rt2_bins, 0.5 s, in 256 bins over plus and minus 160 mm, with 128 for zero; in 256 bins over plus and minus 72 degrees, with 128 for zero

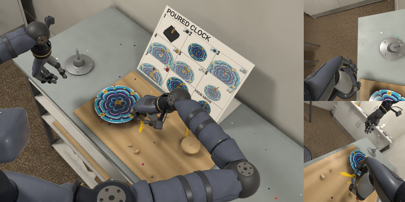R 478 -279 82, 1 3 -100, 42 91 3, 3, tips 18 34 106, 19 59 108, 6 45 63, -10 42 56, -22 42 51. L 598 37 147, -5 -57 -82, -7 -82 58, 32, tips 15 -23 124, 24 -70 125, 6 -70 125, -10 -41 66, -22 -39 60. Base. Camera -191 -281 1112, 60 -2 -80, 5 -100 6

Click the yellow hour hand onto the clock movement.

0 186 186 128 128 127 199 254 128 128 128 128 128 128 128 128 128 128 128 128 128 128 128 128 128 128 128 128 128 169 128 128 128 128 128 128 128 128 128 128 128 128 128 128 128 128 128 128
